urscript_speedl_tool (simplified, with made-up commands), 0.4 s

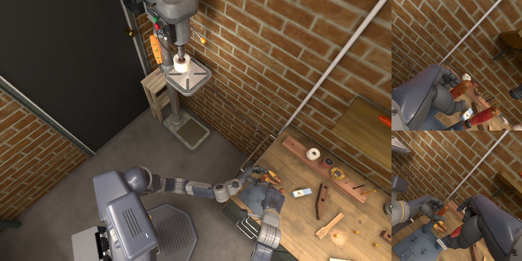R 302 1028 179, 13 94 32, 38 -34 86, 47, tips 15 4 124, 15 89 125, 6 43 74, -10 40 66, -22 39 60. L 330 1117 276, 98 15 -16, -16 0 -99, 41, tips 15 -19 125, 21 -75 126, 3 -74 125, -13 -75 122, -28 -77 110. Base. Camera 1295, -1 90 43, 100 1 0

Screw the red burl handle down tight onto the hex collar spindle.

right: speedl(in_tool([0.000, 0.000, 0.000, 0.00, 0.00, 0.00]), a=5)
right: rq_move(129)
right: set_thumb([0.000, 0.000, 0.000])
right: set_index([0.000, 0.000, 0.000])
right: set_middle([0.000, 0.000, 0.000])
right: set_ring([0.000, 0.000, 0.000])
right: set_little([0.000, 0.000, 0.000])
left: speedl(in_tool([0.002, 0.000, -0.001, 0.66, 0.00, -0.09]), a=5)
left: rq_move(178)
left: set_thumb([0.000, -0.016, 0.000])
left: set_index([0.001, 0.016, 0.000])
left: set_middle([0.001, 0.016, 0.000])
left: set_ring([0.000, 0.015, 0.000])
left: set_little([0.000, 0.009, 0.000])
set_base([0.000, 0.000, 0.000])
